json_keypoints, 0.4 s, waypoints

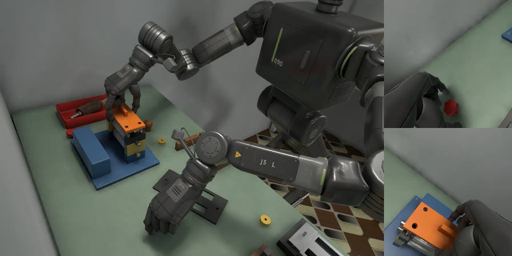R 581 -100 144, 1 0 -100, 99 17 1, 34, tips 15 13 124, 15 80 125, 6 45 63, -10 41 57, -22 41 51. L 567 192 23, 0 0 -100, -97 -22 0, 38, tips 15 -10 125, 15 -83 125, 6 -43 74, -10 -40 66, -21 -39 60. Base. Camera 725 467 544, -45 -66 -60, -87 47 14
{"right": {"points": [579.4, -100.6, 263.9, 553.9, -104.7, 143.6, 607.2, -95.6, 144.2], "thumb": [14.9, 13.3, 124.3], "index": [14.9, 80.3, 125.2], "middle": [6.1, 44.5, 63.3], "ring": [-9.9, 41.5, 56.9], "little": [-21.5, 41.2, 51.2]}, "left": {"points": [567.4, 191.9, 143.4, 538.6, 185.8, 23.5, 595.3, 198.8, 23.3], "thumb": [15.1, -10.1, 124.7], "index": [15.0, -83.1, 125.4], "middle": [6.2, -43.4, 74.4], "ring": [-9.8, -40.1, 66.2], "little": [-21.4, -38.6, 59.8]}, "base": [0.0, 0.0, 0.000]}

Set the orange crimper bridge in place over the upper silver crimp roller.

{"right": {"points": [575.0, -101.7, 262.9, 555.8, -104.6, 142.9, 594.1, -98.0, 142.9], "thumb": [16.1, 35.8, 120.3], "index": [17.1, 57.3, 121.2], "middle": [6.1, 45.0, 62.5], "ring": [-10.5, 41.9, 56.5], "little": [-21.0, 40.7, 51.4]}, "left": {"points": [567.2, 191.8, 143.1, 538.4, 185.6, 23.2, 595.1, 198.6, 23.1], "thumb": [15.0, -10.4, 124.6], "index": [14.9, -82.6, 125.4], "middle": [5.9, -43.4, 74.6], "ring": [-9.8, -40.2, 66.1], "little": [-21.1, -39.4, 60.1]}}
